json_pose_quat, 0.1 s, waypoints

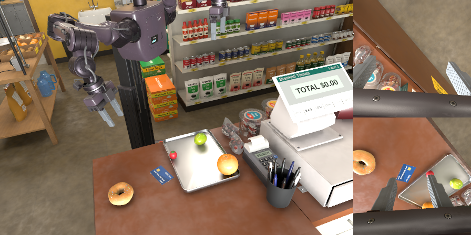R 339 -644 227, 25 14 -96, -8 99 13, 47. L 508 -61 370, 0 0 -100, 0 100 0, 110. Camera 900 -1173 698, -42 72 -55, 88 46 -8
{"right": {"position": [0.339, -0.644, 0.227], "rotation": [0.129, -0.033, 0.989, 0.069], "gripper": 0.047}, "left": {"position": [0.508, -0.061, 0.370], "rotation": [0.001, 0.000, -1.000, -0.001], "gripper": 0.110}}

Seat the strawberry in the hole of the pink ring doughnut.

{"right": {"position": [0.355, -0.640, 0.169], "rotation": [0.136, -0.085, 0.983, 0.084]}, "left": {"position": [0.508, -0.061, 0.371], "rotation": [0.001, 0.001, -1.000, 0.000]}}
